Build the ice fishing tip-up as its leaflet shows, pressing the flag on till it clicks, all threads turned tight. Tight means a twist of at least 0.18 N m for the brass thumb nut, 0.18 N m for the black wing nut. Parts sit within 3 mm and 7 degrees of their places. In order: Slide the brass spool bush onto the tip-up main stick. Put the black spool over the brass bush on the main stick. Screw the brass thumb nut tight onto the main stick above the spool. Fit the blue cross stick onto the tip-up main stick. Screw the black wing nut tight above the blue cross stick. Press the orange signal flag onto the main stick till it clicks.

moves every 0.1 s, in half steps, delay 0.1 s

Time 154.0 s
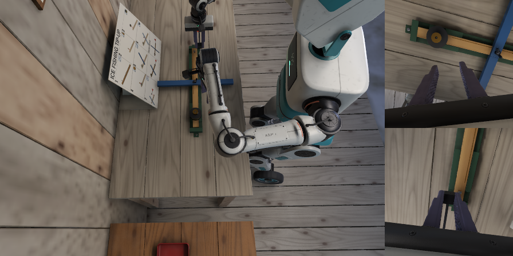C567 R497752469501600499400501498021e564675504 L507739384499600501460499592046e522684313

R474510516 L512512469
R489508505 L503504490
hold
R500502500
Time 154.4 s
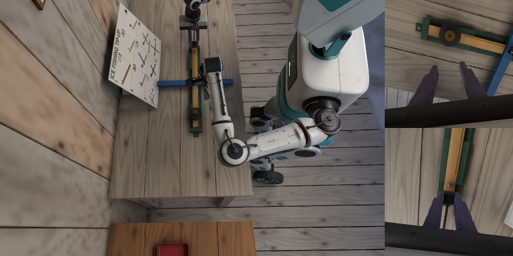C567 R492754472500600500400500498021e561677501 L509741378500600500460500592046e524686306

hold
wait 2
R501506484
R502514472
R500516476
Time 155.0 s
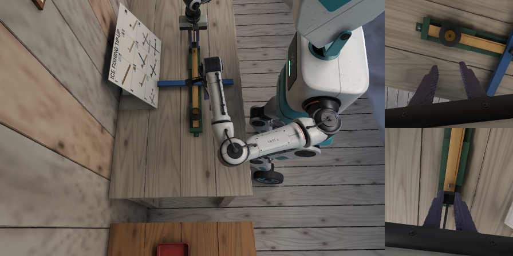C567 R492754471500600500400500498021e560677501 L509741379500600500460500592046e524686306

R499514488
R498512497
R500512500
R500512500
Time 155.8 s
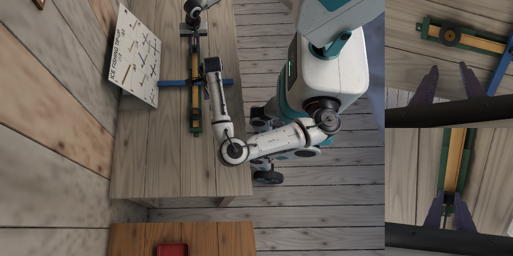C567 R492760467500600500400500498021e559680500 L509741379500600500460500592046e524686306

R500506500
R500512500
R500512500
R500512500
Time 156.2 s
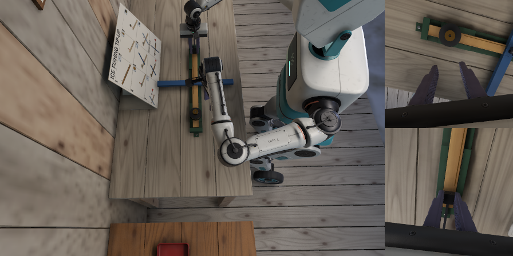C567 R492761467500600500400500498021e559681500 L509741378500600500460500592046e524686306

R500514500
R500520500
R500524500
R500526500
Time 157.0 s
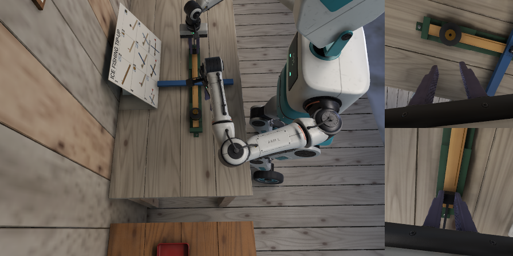C567 R492762467500600500400500498021e558681499 L510741378500600500460500592046e524686306

R500504500
R500498500
R500496500
R500492500
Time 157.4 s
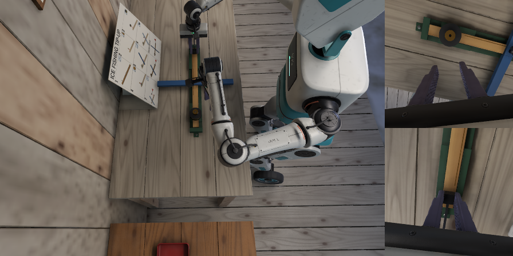C567 R492762467500600500400500498021e558681500 L509741378500600500460500592046e524686306

hold
hold
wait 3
R499502498
R499504498
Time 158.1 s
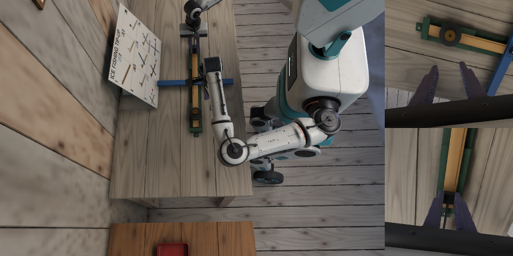C567 R492761467500600501400500498021e558680499 L509741378500600500460500592046e524686306

R502504499
R502502499500500500520
hold
hold
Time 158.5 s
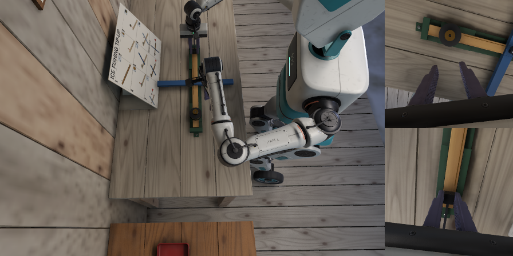C567 R492762467500600500400500498021e558681500 L509741379500600500460500592046e524686306

hold
hold
hold
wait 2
R500476500500500500540
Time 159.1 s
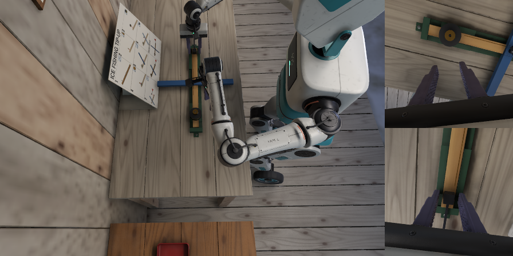C567 R492762467500600500400500498041e558681499 L509741378500600500460500592046e524686306

R503446500500500500540e506470501
R512422499500500500540e515458507
R524412500499500498540
R544414500499500498540
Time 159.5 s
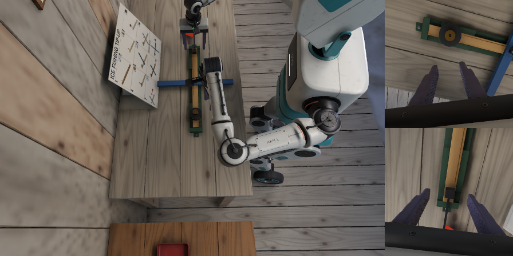C567 R493751467500600500400500498081e560675500 L509741378500600500460500592046e524686306

R563424499500500500540
R575438495500500500528
R581452493
R571470489
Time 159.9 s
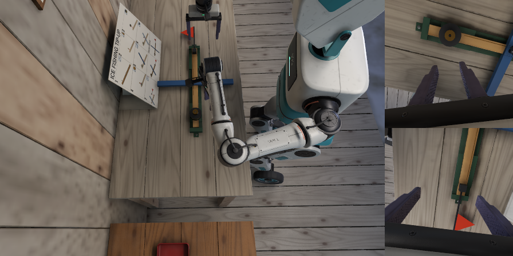C567 R506734467499600500400499498121e570668507 L509741378500600500460500592046e524686306

R553488484
R525504487
R503512490e494496495
R496510495
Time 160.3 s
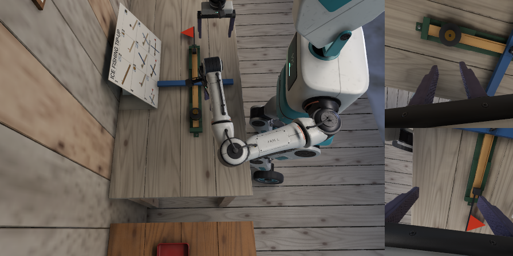C567 R517730464499600500400499498128e576667511 L510741378500600500460500592046e524686306

hold
hold
hold
hold
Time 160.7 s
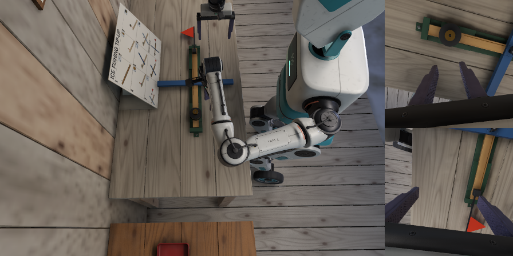C567 R517732463500600500400500498128e575667511 L509741378500600500460500592046e524686306

hold
hold
hold
hold
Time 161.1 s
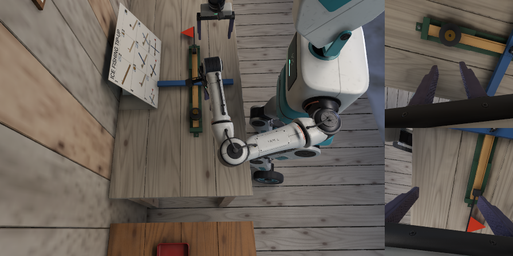C567 R517732463500600500400500498128e575667511 L509741378500600500460500592046e524686306

hold
hold
hold
hold
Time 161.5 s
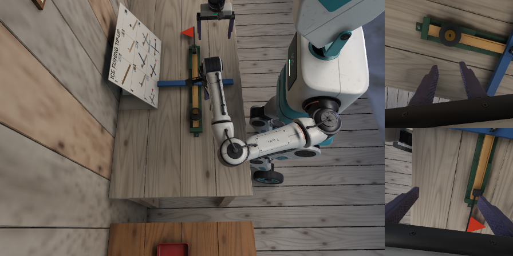C567 R517732463500600500400500498128e575667511 L509741378500600500460500592046e524686306

done
